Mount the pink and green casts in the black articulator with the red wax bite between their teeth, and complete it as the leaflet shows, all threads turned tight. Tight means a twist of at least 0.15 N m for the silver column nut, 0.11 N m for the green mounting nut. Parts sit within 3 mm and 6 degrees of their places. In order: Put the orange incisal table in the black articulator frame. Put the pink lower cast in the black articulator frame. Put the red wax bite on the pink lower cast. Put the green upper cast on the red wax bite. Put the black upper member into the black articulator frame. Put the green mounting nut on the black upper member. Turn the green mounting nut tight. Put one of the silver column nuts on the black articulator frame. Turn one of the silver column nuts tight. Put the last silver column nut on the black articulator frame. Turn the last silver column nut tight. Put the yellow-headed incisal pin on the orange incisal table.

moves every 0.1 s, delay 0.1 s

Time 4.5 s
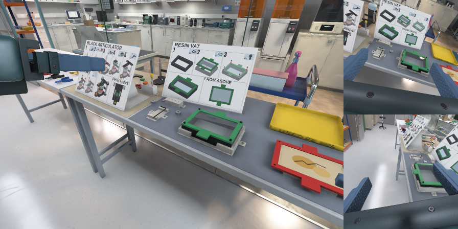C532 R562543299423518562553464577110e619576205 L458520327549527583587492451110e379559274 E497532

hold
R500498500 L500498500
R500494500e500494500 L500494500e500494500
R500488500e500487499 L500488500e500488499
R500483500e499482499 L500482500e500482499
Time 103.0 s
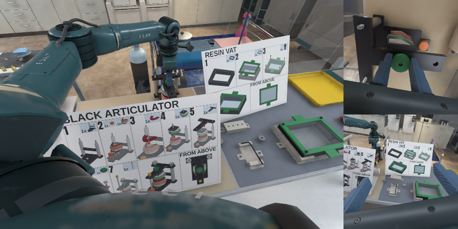C547 R592537251474518595588465531110e583570142 L495608396500600500511500401031e443544343 E533547

hold
hold
L500500500500496500500
L500500500500478500500
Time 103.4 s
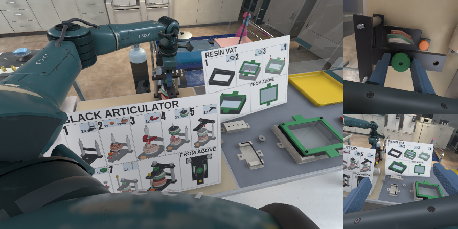C547 R592537251474518595588465531110e583570142 L495608396500600500512500401038e443544343 E533547

L500500500500459500500
L500500500499450500500e501497500
L500500500499448500500
L500500500500448500500
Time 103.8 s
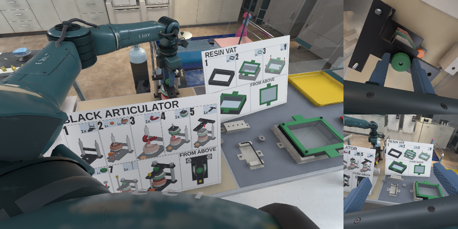C547 R592537251474518595588464531110e583570142 L495608396500600500566500425038e443543343 E533547

L500501500500448500500
L499500500500448500500
L500500500500448501500
L500500500500448501500
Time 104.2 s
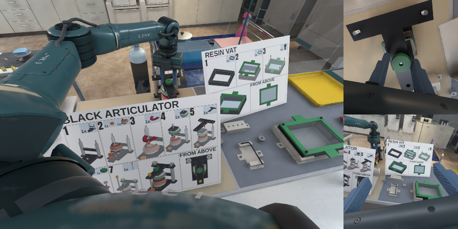C547 R592537251474518595588465531110e583570142 L495608396500600500600500492038e443543343 E533547

L500500500500448500500
L499500500500448500500
L500500500500448500500
L500500500500448500500e501497501
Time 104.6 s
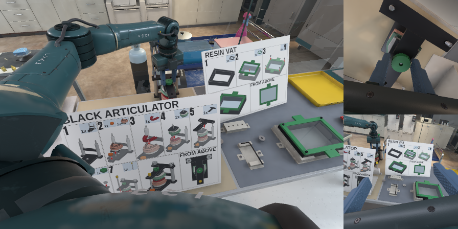C547 R592537251474518595588464531110e583570142 L495608396500600500577500564038e443544343 E533547

L500500500500448500500
L500500500500448500500
L500500499499448500500
L500500499499448500500
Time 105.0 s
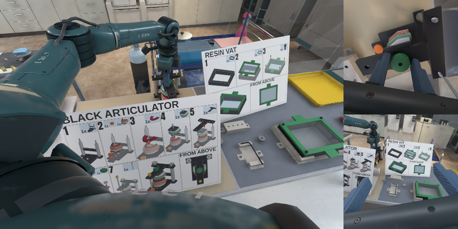C547 R592537251474518595588464531110e583570142 L495608396500600500510500600038e443543343 E533547

L500500500500451500500
L500500500500469500500
hold
hold
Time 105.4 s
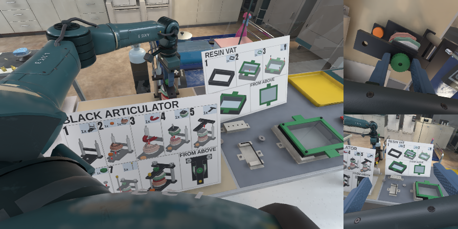C547 R592537251474518595588465531110e583570142 L495608396500600500455500589038e443543343 E533547

L500500500500500500488
hold
hold
hold
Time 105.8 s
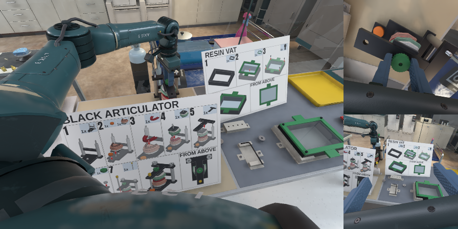C547 R592537251474518595588464531110e583570142 L495608396500600500455500589031e443543343 E533547

L500501500
L500502500
L500504500500504500500
L500504500500522500500
L500504500500541500500
L500504500500550500500
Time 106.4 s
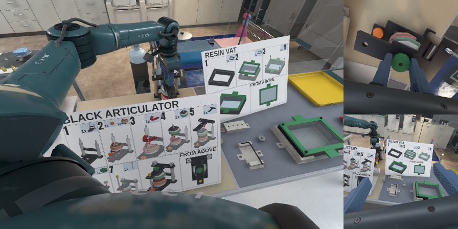C547 R592537251474518595588464531110e583570142 L495608397500600500475500597031e443544343 E533547

L500504500500553500500
L500504500500553500500
L500504500500553500500
L500504500500553500500
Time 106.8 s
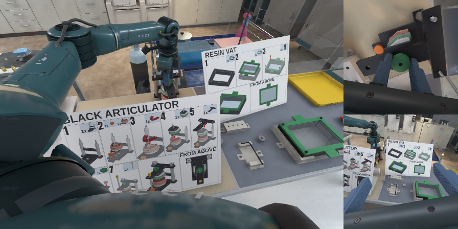C547 R592537251474518595588464531110e583570142 L495608397500600500549500587031e443544343 E533547

L500504500500553500500
L500504500500553500500e499498499
L500504499500553500500
L500504499500553500500
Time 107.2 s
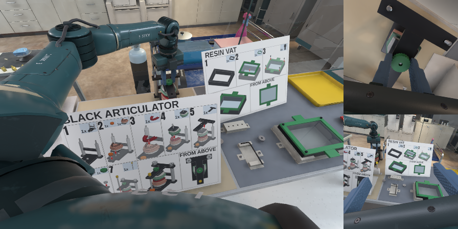C547 R592537251474518595588464531110e583570142 L495608397500600500596500528031e443543343 E533547

L500504499500553500500
L500504499500553500500
L500504499500553500500
L500504499499553500500
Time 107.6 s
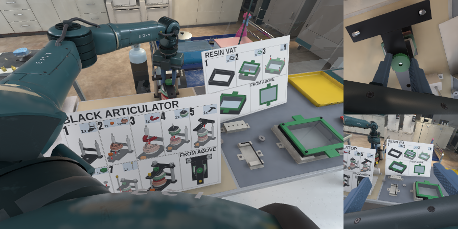C547 R592537251474518595588464531110e583570142 L495608397500600501588500452031e443543343 E533547

L499504499499553500500
L499504499500553500500
L499504499500549500500
L499504500499531500500
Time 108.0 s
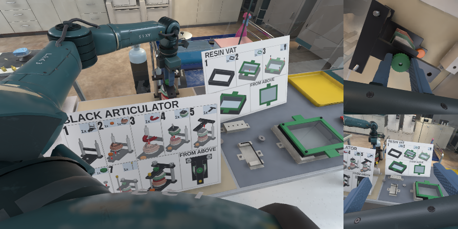C547 R592537251474518595588464531110e583570142 L495609397500600501530501405031e443544343 E533547

L499504500499512500500
hold
hold
L499502500
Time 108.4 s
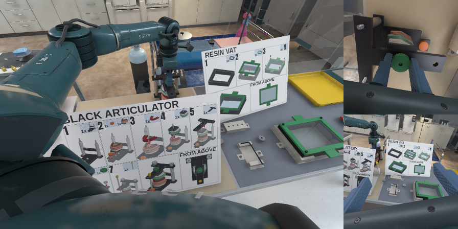C547 R592537251474518595588464531110e583570142 L495609397500600500512500401031e443544343 E533547

L499501500500500500510
L499500500500500500507
hold
hold
L500500500500497500500
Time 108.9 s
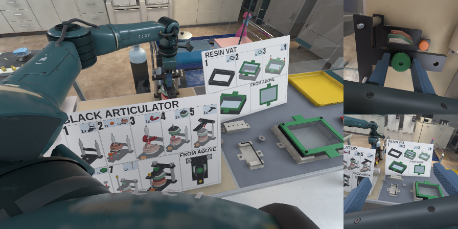C547 R592537251474518595588465531110e583570142 L495609396500600500512500401038e443544343 E533547

L500500500500479500500
L500500500500459500500
L500500500500449500500e501497501
L500500500499448500500
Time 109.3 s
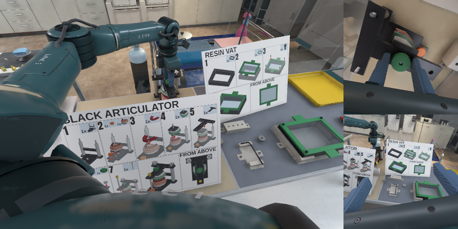C547 R592537251474518595588464531110e583570142 L495609396500600500558500419038e443543343 E533547

L500500500499448500500
L500501500500448501500
L500500500500448501500
L500500500500448500500
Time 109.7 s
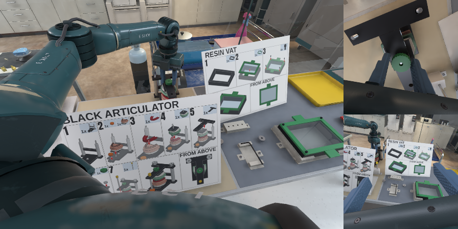C547 R592537251474518595588464531110e583570142 L495609396500600500598500482038e443543343 E533547

L499500500500448500500
L499500500500448500500
L500500500500448500500
L500500500500448500500
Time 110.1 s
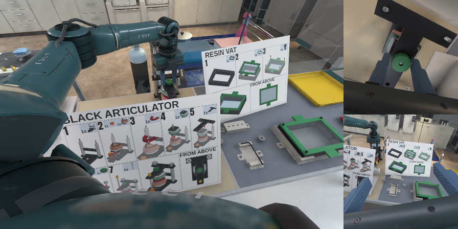C547 R592537251474518595588465531110e583570142 L495609396500600500583500556038e443544343 E533547

L500500500500448500500e501497501
L500500500499448500500
L500500500499448500500
L500501499500448501500
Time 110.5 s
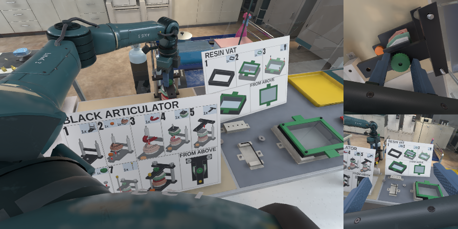C547 R592537251474518595588464531110e582570142 L495609396501600500520500598038e443543343 E533547

L500500499500447501500
L500500499500451500500
L500500500500470500500
L500500500500489500500
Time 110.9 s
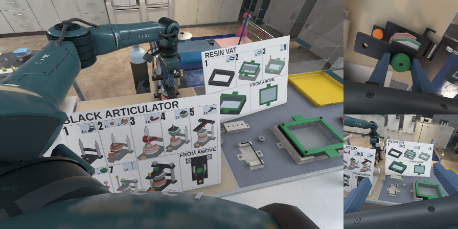C547 R592537251474518595588465531110e583570142 L495609396500600500456500590038e443544343 E533547

hold
L500500500500500500488
hold
hold
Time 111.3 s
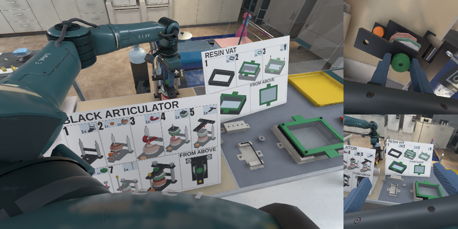C547 R592537251474518595588465531110e583570142 L495609396500600500455500589032e443544343 E533547

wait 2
L500502500
L500503500500504500500
L500504500500522500500
L500504500500541500500
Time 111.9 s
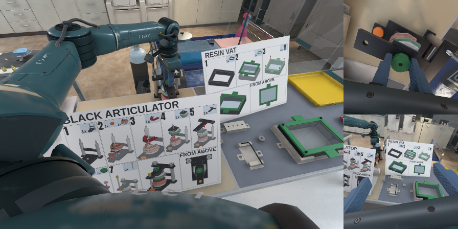C547 R592537251474518595588464531110e583570142 L495609396500600500467500594031e443544343 E533547

L500504500500550500500
L500504500500552500500
L500504500500553500500
L500504500500553500500
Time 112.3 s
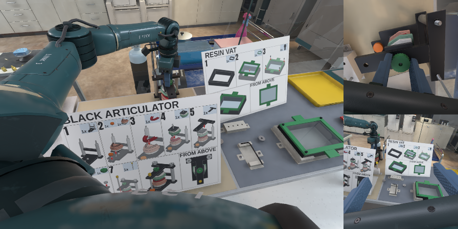C547 R592537251474518595588464531110e583570142 L495609397500600500540500592031e443544343 E533547

L500504500500553500500
L500504500500553500500
L500504500500553500500
L500504500500553500500e501498501
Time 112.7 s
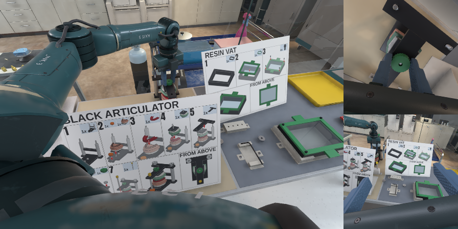C547 R592537251474518595588464531110e583570142 L495609397500600500593500537031e443544343 E533547

L500504500500553500500
L500504500500553500500
L500504499499553500500
L499504499499553500500
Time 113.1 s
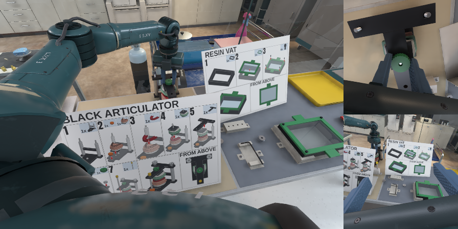C547 R592537251474518595588464531110e583570142 L495609397500600500592500461031e444543343 E533547

L499504499500553499500
L499504499500552499500
L499504499499552500500
L499504500499549500500
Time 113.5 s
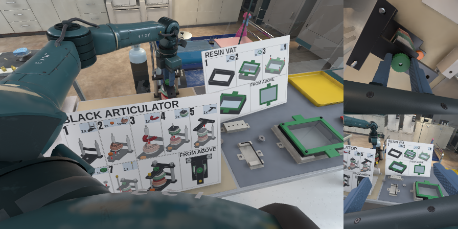C547 R592537251474518595588464531110e583570142 L495609397500600500539500408031e443543343 E533547

L499504500500532500500
hold
hold
hold
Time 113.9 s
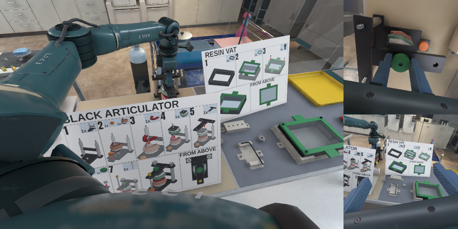C547 R592537251474518595588464531110e583570142 L495609397501600500512500401031e443544343 E533547

L499502500
L499500500500500500510
L499500500499500500507
hold
hold
